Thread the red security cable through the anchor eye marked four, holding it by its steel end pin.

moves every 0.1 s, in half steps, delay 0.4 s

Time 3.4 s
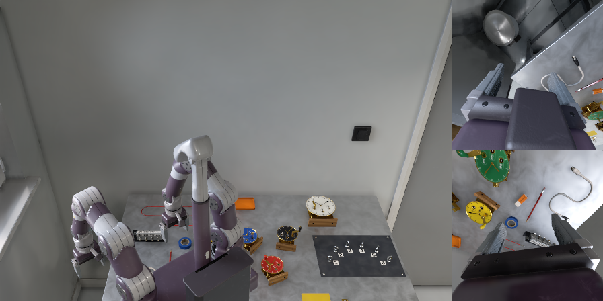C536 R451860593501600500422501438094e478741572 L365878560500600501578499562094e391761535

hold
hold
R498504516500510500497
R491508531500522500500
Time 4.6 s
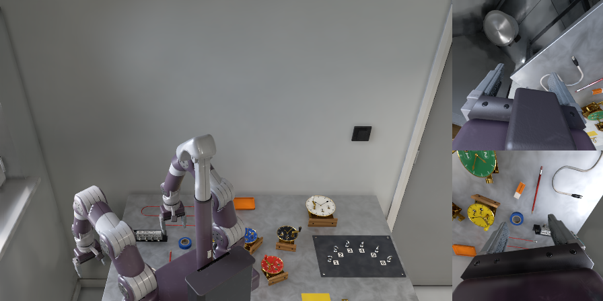C536 R448865606500600500406500465076e474746580 L366878560500600500578500562094e391761535

R482514553500538500500
R483516555501540501495
R483516555503540500500
R483516555503538500495
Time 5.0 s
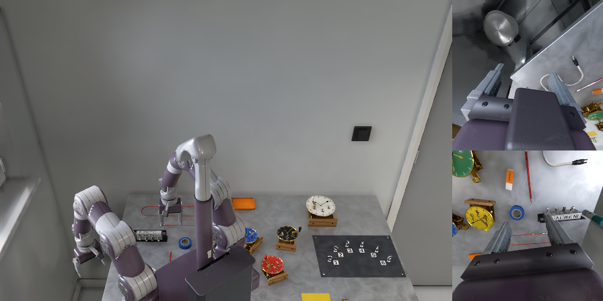C536 R444868618501600500400501494066e471752588 L366878560500600500578500562094e391761535

R482516553501538501500
R482516553501540501495
R482516553501540501500
R483516555501538501496
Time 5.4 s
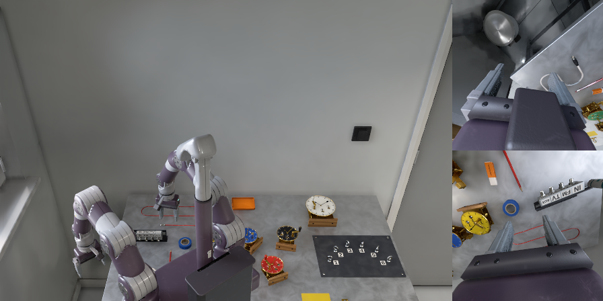C536 R440872630501600499403501523056e468759595 L366878560500600500578500562094e391761535

R482516553501538501500
R483516552501538501495
R485520548503538500500
R486524544503540500496
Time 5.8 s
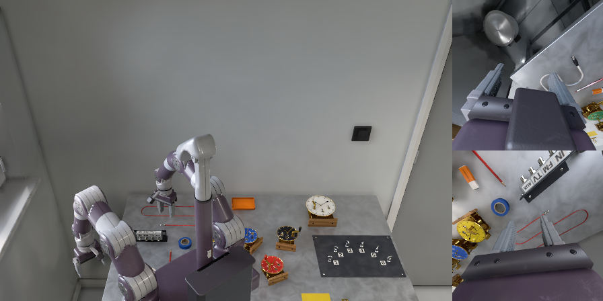C536 R436876642500600499414501551047e465767602 L366878560500600500578500562094e391761535

R488532534500540500500
R491538525501538501500
R495546515501538501500
R498550510501540501496
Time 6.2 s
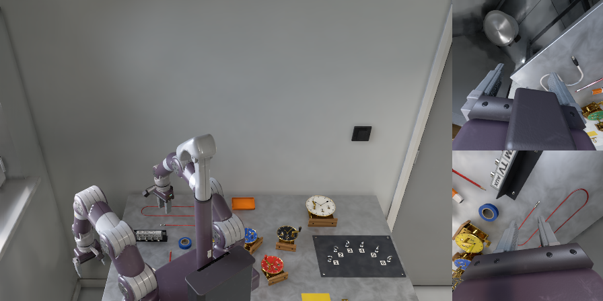C536 R432881653500600500431501573038e464777608 L366878560500600500578500562094e391761535

R498554504501540501500
R500556500503538500497
R501558499501538499500
R501558499500538500500
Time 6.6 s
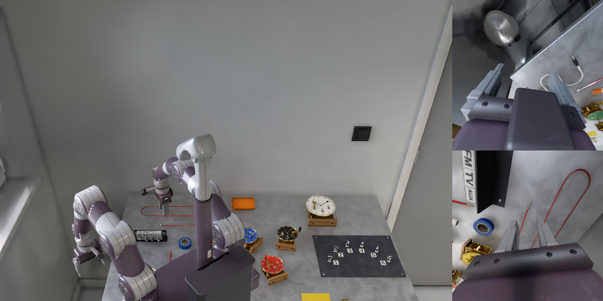C536 R431890658500600499455501590034e462788612 L366878560500600500578500562094e391761535

R501548499501534501500
R501536499501526501500
R500520497501514501500
hold
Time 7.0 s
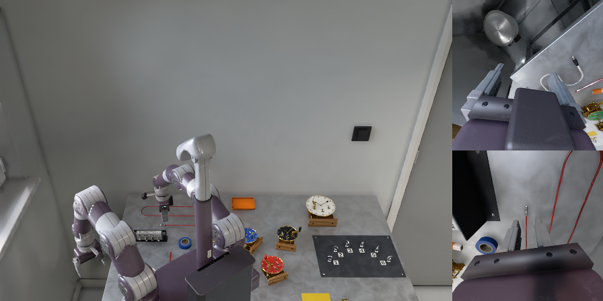C536 R430902658501600499483501599031e461798614 L366878560500600500578500562094e391761535

hold
hold
hold
hold
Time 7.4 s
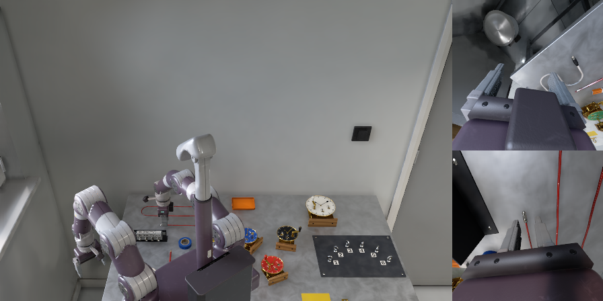C536 R430909658500600500499500600031e460805615 L366878560500600500578500562094e391761535

hold
R503496497
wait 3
R501500499500500500497
R503504497500498500500
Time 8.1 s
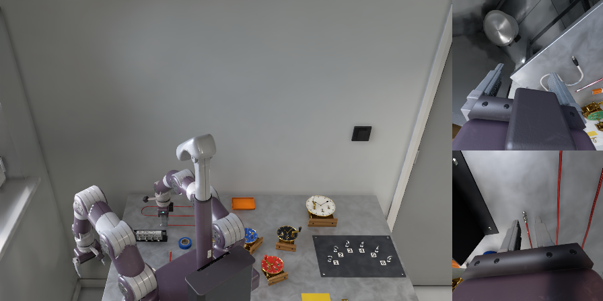C536 R430909658500600500499500600031e460805615 L366878560500600500578500562094e391761535

R506506497500496500497
R507508496501496499500
R507508496501496499497
R507508496
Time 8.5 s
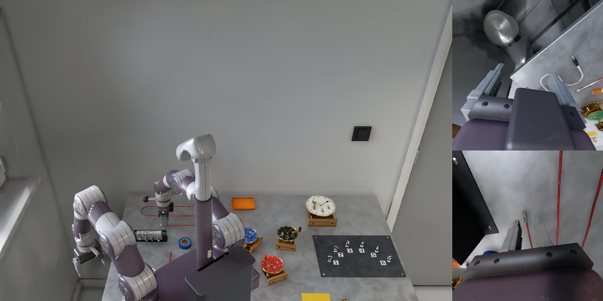C536 R431909658500600500498500600028e460805615 L366878560500600500578500562094e391761535

R506506497
R506506497
R506506497
R506506497
